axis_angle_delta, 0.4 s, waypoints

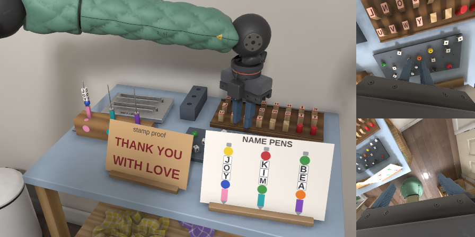R 718 -257 328, 0 0 -100, 0 -100 0, 110. L 843 79 81, -1 0 -100, -25 -97 0, 22. Camera 154 -184 553, 71 46 -54, 52 -85 -3

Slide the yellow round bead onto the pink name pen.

right position: 0.0 0.0 0.0
left position: 1.7 -4.8 -3.3; rotation: -0.09 -0.19 -0.98 3.4
